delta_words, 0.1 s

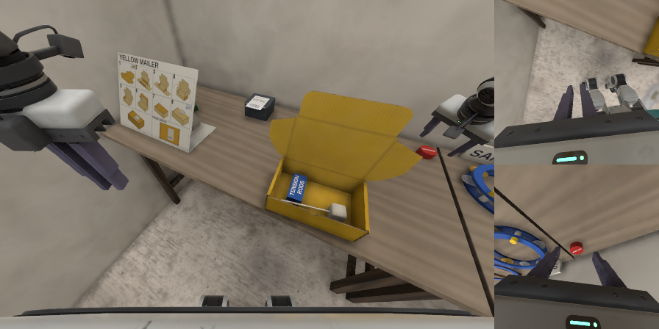R 625 357 406, 45 84 32, -43 -12 90, 82. L -254 256 180, 0 100 0, 100 0 0, 17. Base. Head 0 49. Camera 1252, 0 75 66, 100 0 0

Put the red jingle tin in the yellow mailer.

R right 32 down 12 away 27 tipnear 1 ccw 6 tipright 4 B500500500
